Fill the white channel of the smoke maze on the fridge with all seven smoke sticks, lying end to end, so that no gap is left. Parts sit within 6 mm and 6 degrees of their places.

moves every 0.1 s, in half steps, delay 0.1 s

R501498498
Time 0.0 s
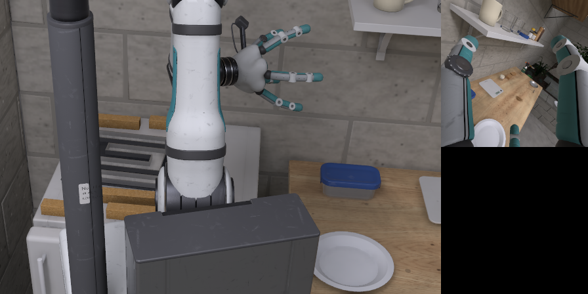C534 R546683603590509542534543417158t500410647i585472647m553573647r447573647l415472647e494600511

Ri502499499l498499499
Ri510497495l490497495
Ri519494489l481494489
Ri518494489l482494489
Ri516495489l484495489
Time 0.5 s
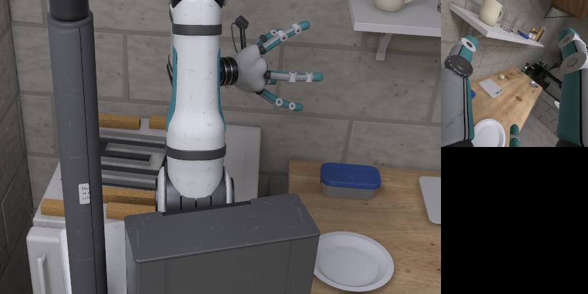C534 R546683603590509542534543417158t500410647i598468640m553573647r447573647l402468640e494600511

Ri512496491l488496491
hold
hold
hold
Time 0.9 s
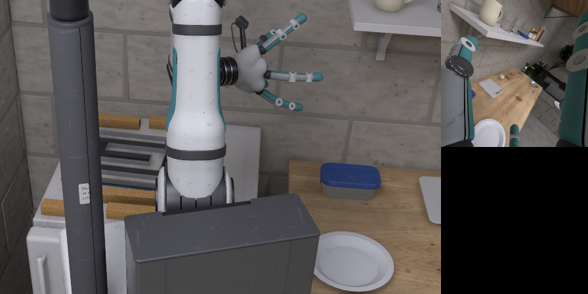C534 R546683603590509542534543417158t500410647i612463629m553573647r447573647l388463629e494600511

B502503498
B506513494
B511525487
B516537481
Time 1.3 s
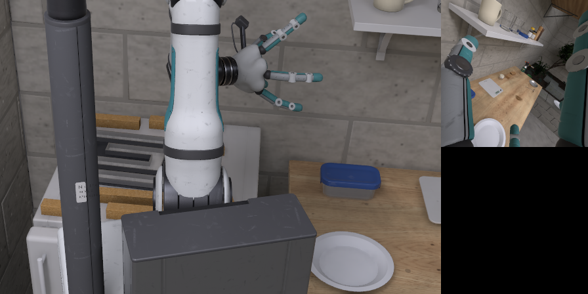C534 R545683603591509541533544416158t500410647i613463629m553573647r447573647l387463629e492600511

B521546477
B525553474
B527556471
B527556470
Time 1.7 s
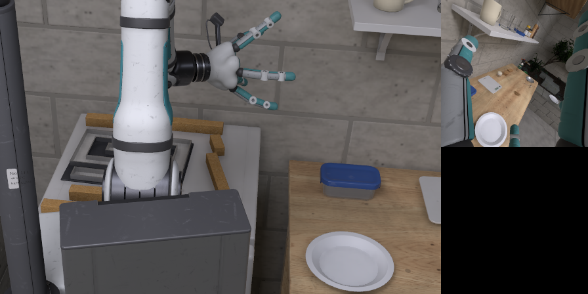C534 R531683603594509534527544414158t500410647i613463629m553573647r447573647l387463629e474600515

R502500499 B525554472
B523549475
B519542478
B515532483
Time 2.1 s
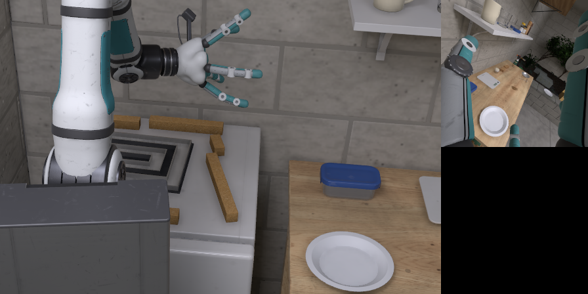C534 R517683605596509526520543412158t500410647i613463629m553573647r447573647l387463629e453600522

B509520489
B504508496
hold
hold
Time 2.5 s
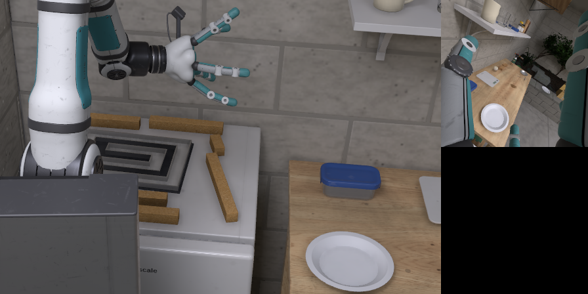C534 R513683606597509523517543412158t500410647i613463629m553573647r447573647l387463629e444600526

hold
hold
hold
hold
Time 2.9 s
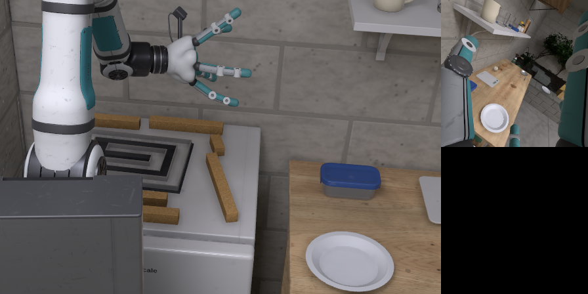C534 R513683606597509523517543412158t500410647i613463629m553573647r447573647l387463629e444600526

hold
hold
R501502498
R501514498e500516500
R501530498e499534498
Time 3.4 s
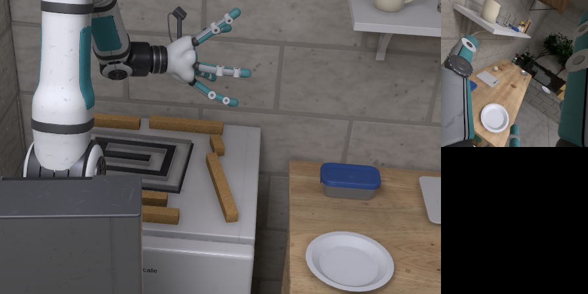C534 R513683606597509523517543412158t500410647i613463629m553573647r447573647l387463629e444600526

R501544498e501544502
R501552498e501546510
R501548498e502544506
R501542498e500542500
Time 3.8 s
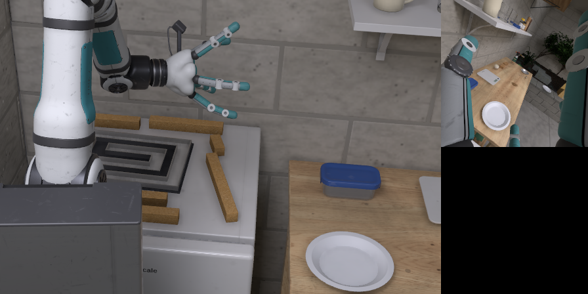C534 R513692606597509523517544412158t500410647i613463629m553573647r447573647l387463629e444608527

R501538498e499540498
R501538498e500540500
R502538499e500540500
R501532498e498538492
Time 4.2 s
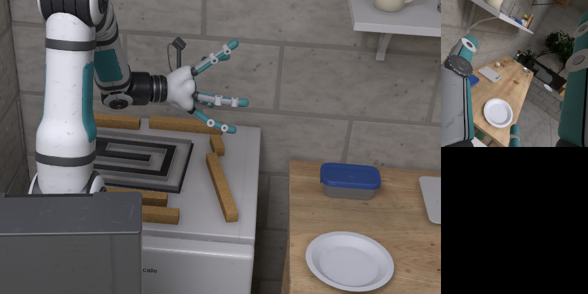C534 R513701606597509523517543412158t500410647i613463629m553573647r447573647l387463629e444617527

R501516498e499526488
hold
hold
hold
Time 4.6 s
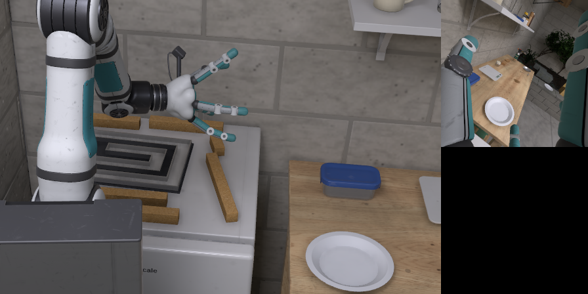C534 R513706606597509524517543412158t500410647i613463629m553573647r447573647l387463629e444623526

hold
R501500502502502506500t500501500
R499502504506506515500t500504500m498497500r502497500
R499506511511510524500t500508500m496494500r504494500
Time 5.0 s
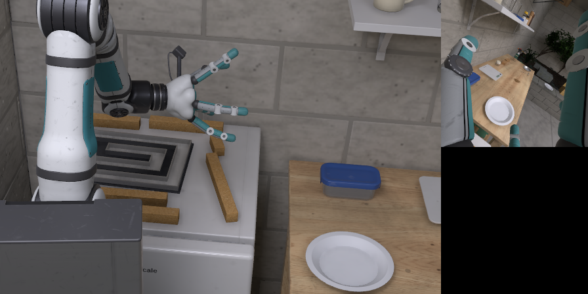C534 R513706606597511523516544412158t500410647i613463629m553573647r447573647l387463629e444623526

R497512513511512532500t500510500m494492500r506492500
R499522517514516544500t500510500m494491500r506491500
R500530521519518551500t500508500m494491500r506491500
R500538523522518554500t500506500m494491500r506491500
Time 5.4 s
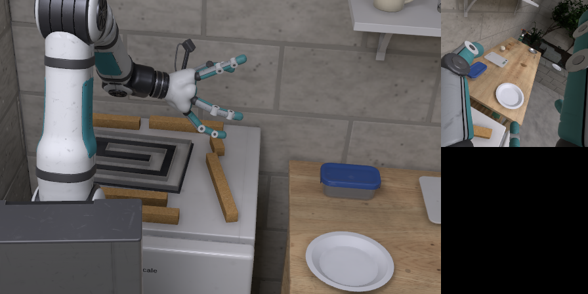C534 R512710609594532516496553415142t500421647i613463629m547564647r453564647l387463629e444622524

R500546521522518554500t500505500m493491500r507491500
R500552521523518552500t500505500m493491500r507491500
R500558521523516552500t500506500m493491500r507491500
R500566521525518551500t500507500m494491500r506491500
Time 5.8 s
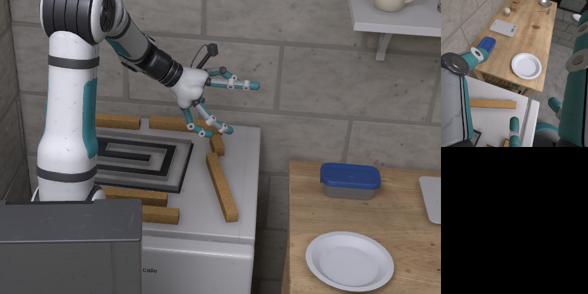C534 R511720614576564511463557426119t500429647i613463629m539553647r461553647l387463629e446623525

R501570518524520549500t500508500m493491500r507491500
R501578518525520545500t500509500m493491500r507491500
R501582518525522543500t500509500m493491500r507491500
R499586519527524542500t500508500m493490500r507490500
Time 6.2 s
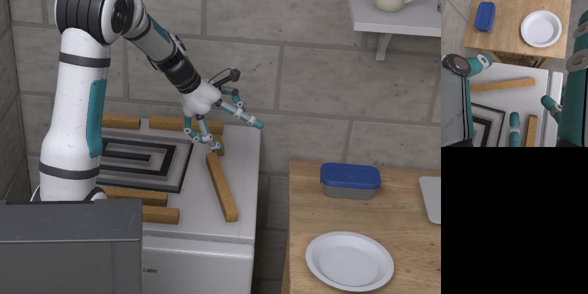C534 R511734619553584514437550441099t500437647i613463629m532544647r468544647l387463629e452625531

R499588519525524539500t500509500m493490500r507490500
R499592517524524535500t500510500m493490500r507490500
R499592517523526529500t500511500m493490500r507490500
R497580513519524524500t500511500m496495500r504495500
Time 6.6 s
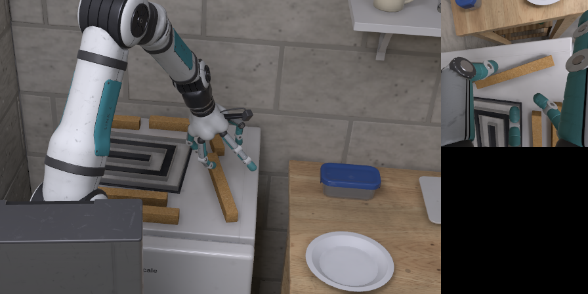C534 R509756624527593524413534465069t500450647i613463629m523531647r477531647l387463629e460631540

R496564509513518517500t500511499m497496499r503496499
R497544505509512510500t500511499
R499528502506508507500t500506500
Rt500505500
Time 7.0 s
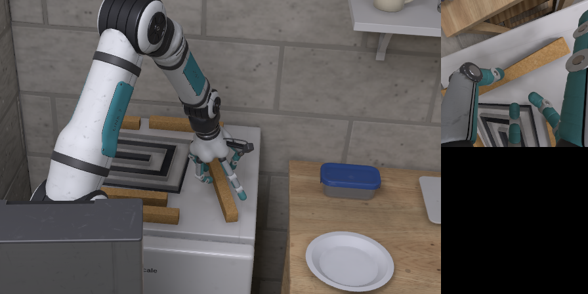C534 R509771627518594530405525481050t500463646i613463629m518525647r482525647l387463629e466637548

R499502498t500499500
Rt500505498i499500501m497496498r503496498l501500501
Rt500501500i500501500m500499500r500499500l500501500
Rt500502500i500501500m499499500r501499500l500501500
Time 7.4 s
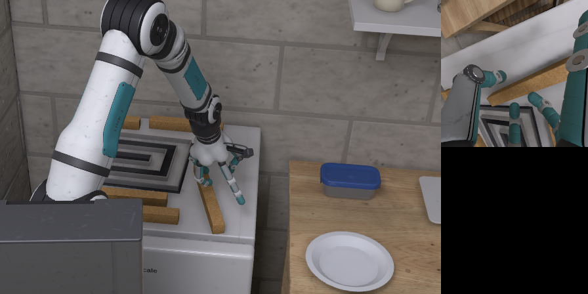C534 R509773628517594531404523483046t500467646i613463629m518524646r482524646l387463629e467638549

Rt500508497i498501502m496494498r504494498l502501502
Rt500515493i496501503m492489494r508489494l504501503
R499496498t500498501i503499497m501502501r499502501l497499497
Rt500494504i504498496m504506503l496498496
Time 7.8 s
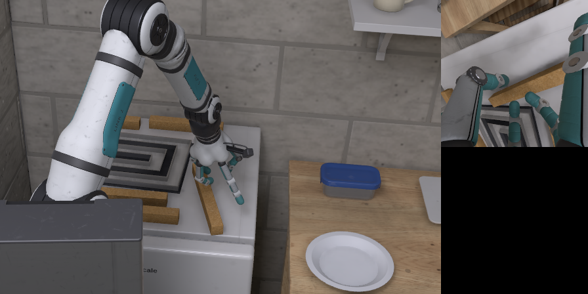C534 R509773628517594531404523483030t500476643i609465633m514519644r486518644l391465633e467638549

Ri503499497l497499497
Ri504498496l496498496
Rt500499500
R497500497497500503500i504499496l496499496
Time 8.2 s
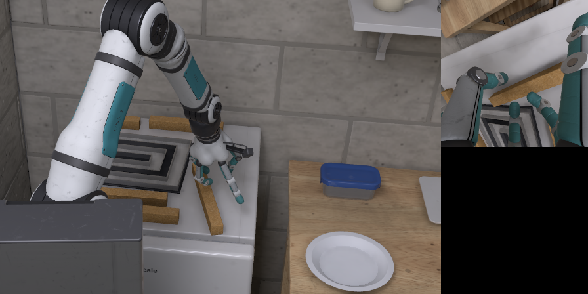C534 R509773628517594531404523483043t500470647i608465633m517524647r483524646l392465633e466638549

R495502495491500505500i504499496l496499496
R492506494488500508500
R490508493482500511500
R487512491479500514500
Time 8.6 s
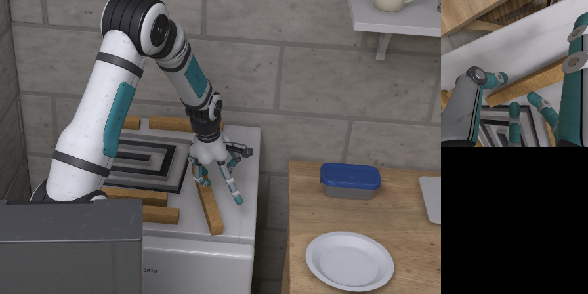C534 R508774627514596525404519481044t500470647i610464632m517524647r483524646l390464632e467639550

R485516490475500515500
R485520492475500515500
R487524491479500512500
R490528493484500509500
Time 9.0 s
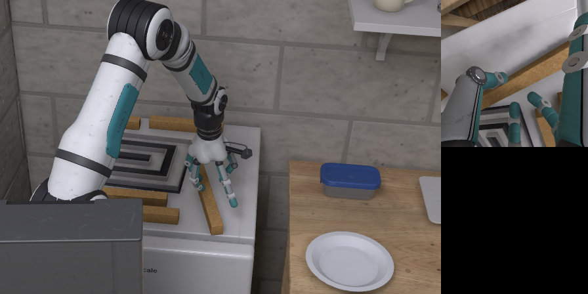C534 R504777625504600508402506479044t500470647i610464632m517524647r483524646l390464632e469644555

R495532495
R498528499499500502500
R499520498
R499510498500500500500
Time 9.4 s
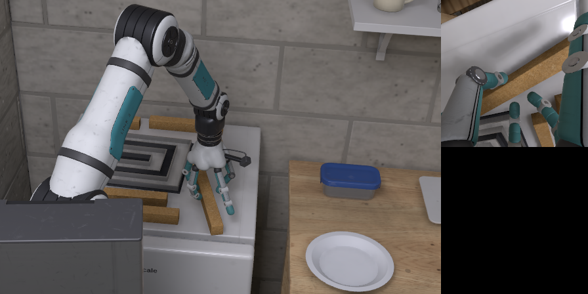C534 R503784624500600500402500479044t500470647i610464632m517524647r483524646l390464632e471649560

hold
hold
hold
Rt500503500i503499497m498497500r502497500l497499497
Rt500507500m496494500r504494500
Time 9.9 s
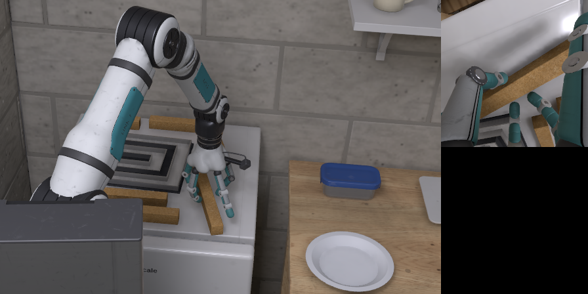C534 R503786624500600500402500479044t500470647i610464632m517524647r483524646l390464632e471650560

R499500498t500510500m494492500r506492500
Rt500511500m494491500r506491500
Rt500502498i502499498m498498498r501498498l498499498
Rt500507494i499500500m497494495r503494495l501500500
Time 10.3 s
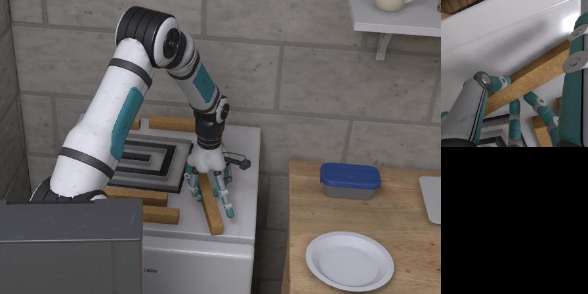C534 R503786624500600500402500479030t500477648i610464632m513519648r487519648l390464632e471650560

Rt500514491i497501503m494489492r506490492l503501503
Rt500515492i494502505l506502505
R502490499i495502504r505490495l505502504
R499480498i495502504l505502504
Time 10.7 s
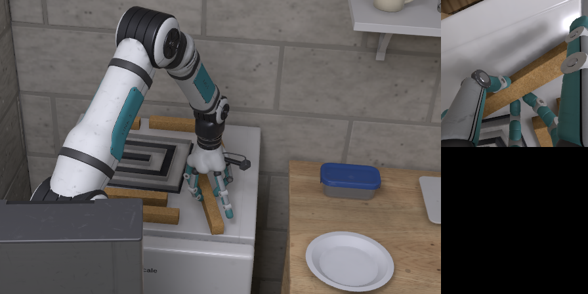C534 R503786624500600500402500479028t500477646i605466636m512518645r489518645l395466636e471650560

R499462498i495502503m495489495l505502504
R496444501500502500500i496501503m496489495r504489495
R489428512506512498500
R475424528513526494500t500515492i496501502r503489495
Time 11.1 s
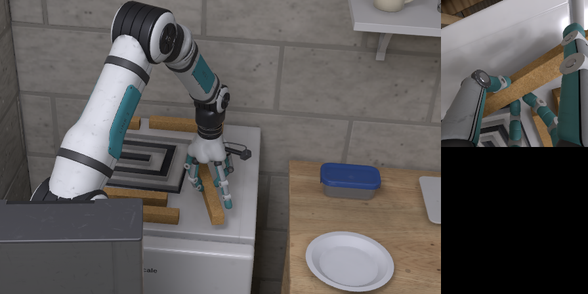C534 R503777624500600501402500481028t500477646i600468640m512518645r489518645l400468640e470646557

R462430542523538493500i499500500
R453446553529544494500
R449462556532548497500i497501502
R450472558534550503500i495502503r503489495
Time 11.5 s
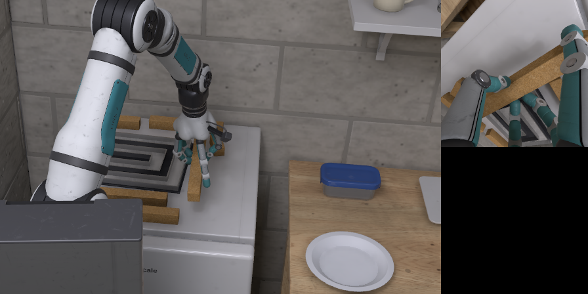C534 R495765633506599515400505506028t500477646i598468641m512518645r488518645l401468640e462638551

R450478560536550509500m497488495
R449484562532550512500
R448490565526550518500
R446494565521550523500i498501501r502489495
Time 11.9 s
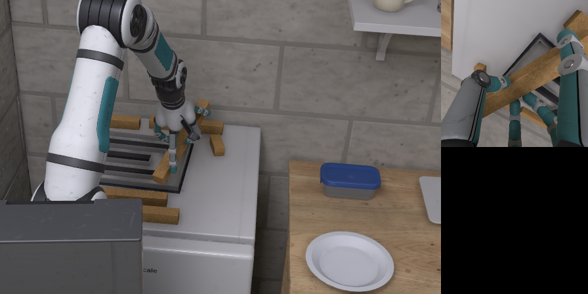C534 R483760649511592537412492546028t500477646i593470643m512518646r488518645l401468640e456636550

R446498567516552527500
R445500570510552528500
R445504570504550530500
R447508569500550529500i498500501m498488494r501488495
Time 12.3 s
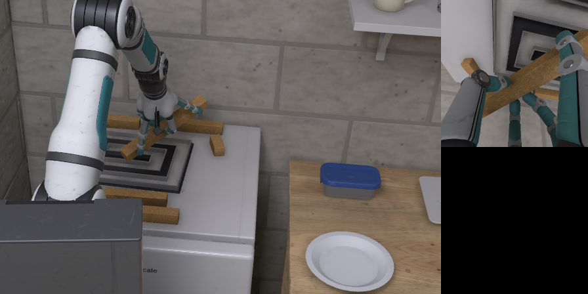C534 R470760664508591542439471574028t500477646i592471644m512518646r488517645l401468640e452640557

R447512569495552526500
R447516569491554526500
R448524567488552522500
R451532564486550518500
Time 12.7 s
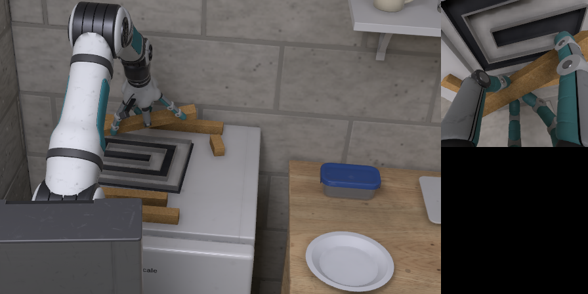C534 R458764679505594533478468592028t500477646i590470645m512517645r488517645l401468640e448651568

R458538556485544513500
R466542543488534508500m499488495
R478538527493522504500
R491530513497512503500
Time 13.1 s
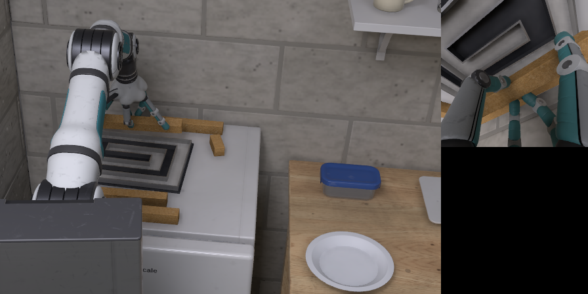C534 R449773689506598521509479597028t500477646i590470645m512517645r488517645l401468640e443670581

R499518502
hold
hold
Rm500488495r500488495
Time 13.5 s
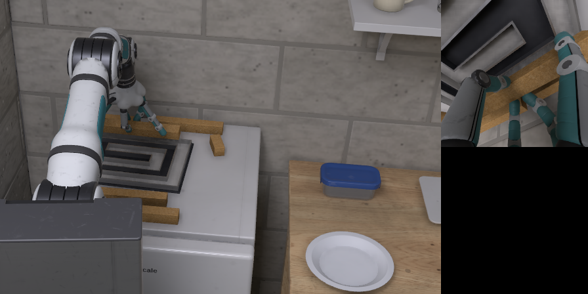C534 R448777690506598520512480597028t500477646i590470645m512517645r488517645l401468640e443676583

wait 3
R502496499
hold
Rm501487495
hold
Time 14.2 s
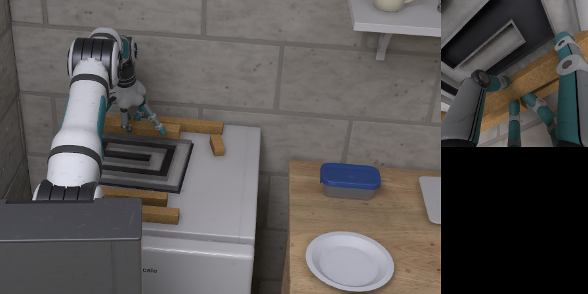C534 R448777690506598520512479597028t500477646i590470645m512517645r487517645l401468640e443676583

hold
R501504498498500499500
R499510498497500497500
R500514500
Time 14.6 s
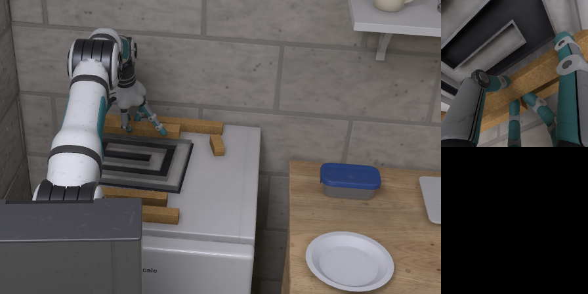C534 R448777690506598519512480597028t500476646i590470645m513517645r488517645l401468640e443677583

R500512500
R501510498
R499506496m501488496r499488496
R496502495
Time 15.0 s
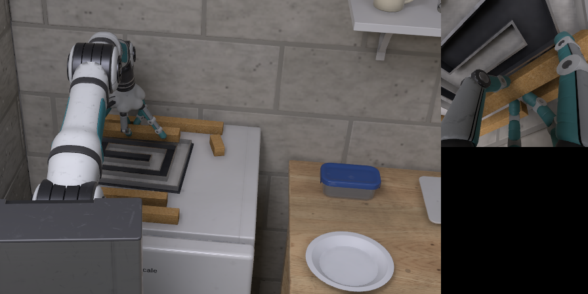C534 R448780691507598519512481597028t500476646i590470645m513517645r488517645l401468640e442680584

R495498495498498501500
R498498499490500501500
R501502504482500503500
R502506506478500504500
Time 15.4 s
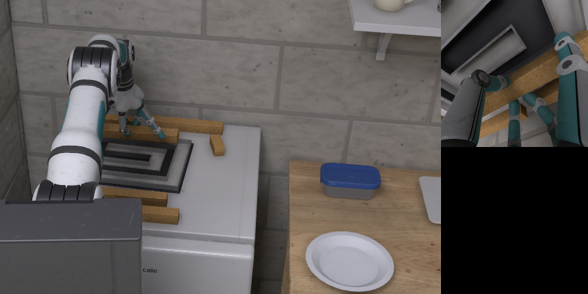C534 R447781691507599514512486598028t500476646i590470645m513517646r487517646l401468640e442682585

R504508505485500504500
R504510501491502505500
R503510497497502505500
R503510495499500504500
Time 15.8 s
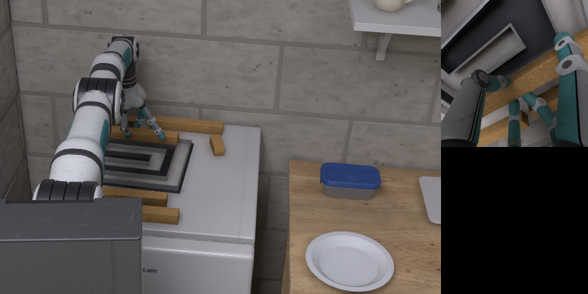C534 R447783692504600503513496599028t500476646i590470645m513517646r487517646l401468640e443702589

hold
R501502496
Rt500517491m502488495r498488495
hold
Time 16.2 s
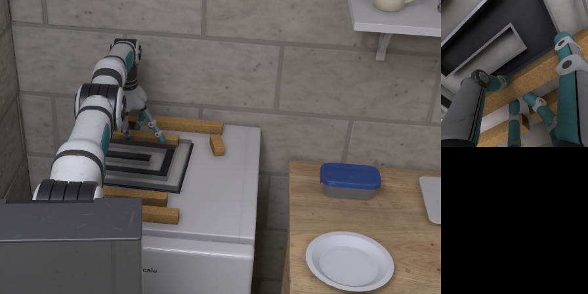C534 R447785692502600503513497599028t500476646i590470645m513517646r487517646l401468640e444705589

Rt500511494m499493497r501494497
Rt500503499m500498500r500498500
Rt500499500m501500500r499500500
Rm501500500r499500500
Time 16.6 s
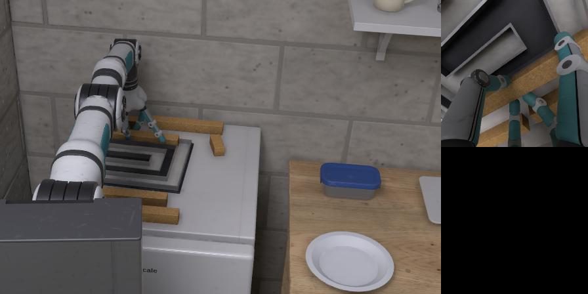C534 R447785692502600503513497599029t500476646i590470645m512518646r488518646l401468640e444706589

Rt500499500m501500500r499500500
Rm501501500r499501500
Rt500497500m503503500r497503500
Rt500495499m504503499r496503499
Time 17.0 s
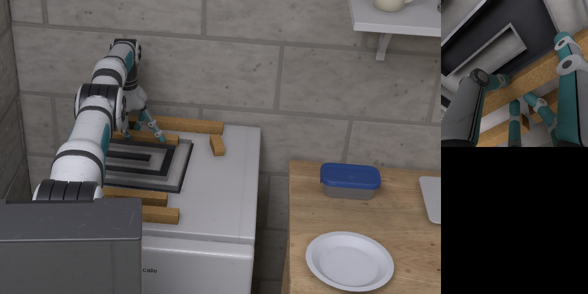C534 R447785692502600503513497599033t500474646i590470645m513519646r487519646l401468640e444706589

Rt500497500
Rt500499500i508497495m502503500r498503500l495498496
R501494496i513496492r499503501l491497493
R501488496i516495489m501502501l493498494
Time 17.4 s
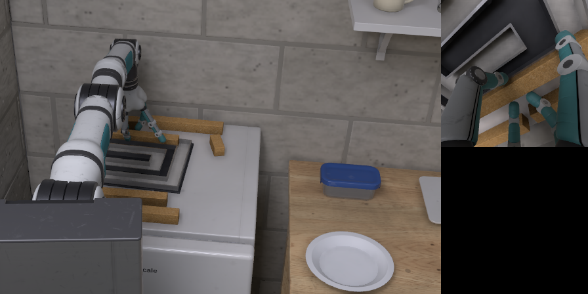C534 R447785692502600503513497599041t500471646i594469643m517522645r483522645l399467639e444706589

R501480498502500501500t500499501i513496491l495498496
R498474499508500500500i510497492l495498495
R496472499516500500500i507498494l494498494
R493474498523498500500
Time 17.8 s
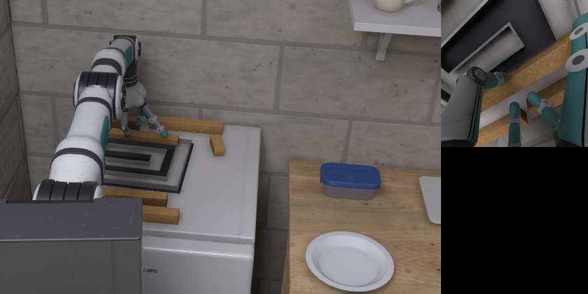C534 R447781692502600507513493599043t500470647i609464632m517524646r483524646l392465634e443698588

R493480498529498500500l498499498
R491484498533498499500
R491486498533498499500
R488484501534498501500
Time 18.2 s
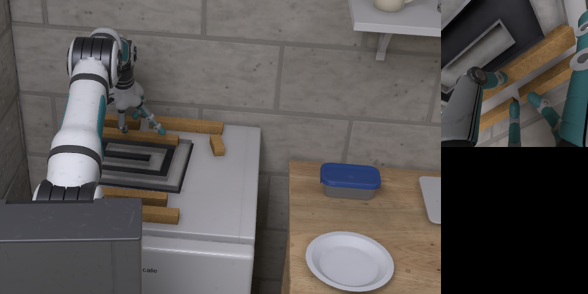C534 R445777693502596529511471595043t500470647i612464629m517524646r483524646l393465634e443676583

R485482506532498501500
R477478513521498500500
R470474519511496501500
R472478518504496501500
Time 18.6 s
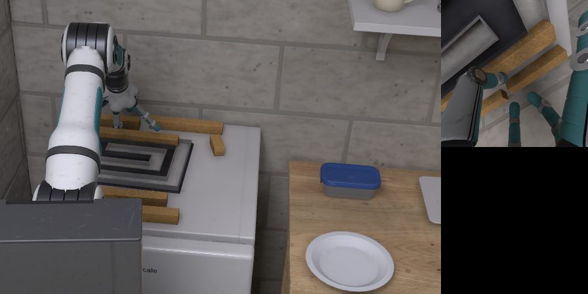C534 R441773696500589546510454588043t500470647i612464629m517524646r483524646l393465634e441666579

R480486512
R491492505
hold
hold
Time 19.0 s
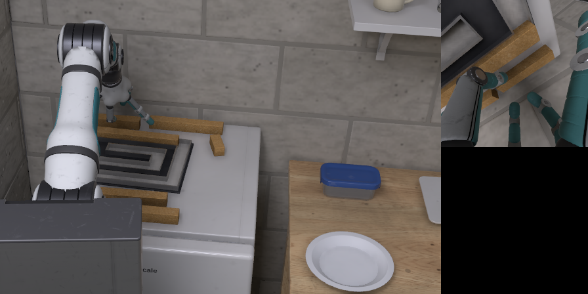C534 R437771698499588547509453588043t500470647i612464629m517524646r483524646l393465634e439666579

hold
B503500500
B512500500
B522500500
B526500500
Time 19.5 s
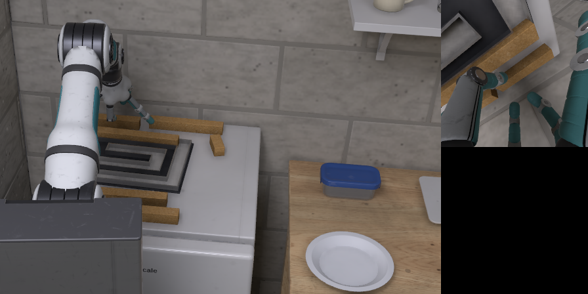C534 R437770699499588547509453588043t500470647i612464629m517524646r483524646l393465634e439666581

B523500500
B512500500
hold
hold
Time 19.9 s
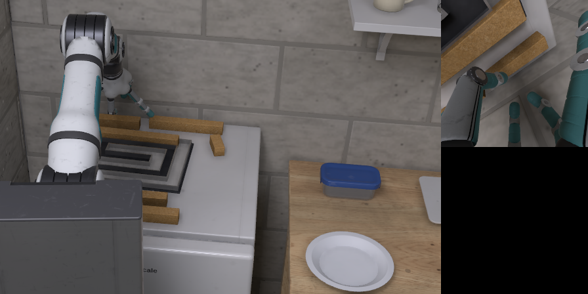C534 R436771710499588547509454588043t500470647i612464629m517524646r483524646l393465634e439666590

hold
hold
hold
hold
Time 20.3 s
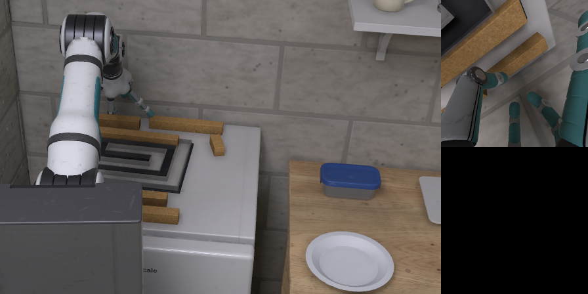C534 R436770708499588547509453588043t500470647i612464629m517524646r483524646l393465634e439666589

hold
R494504502494500500500
R488512508485500500500
R482520509479500498500
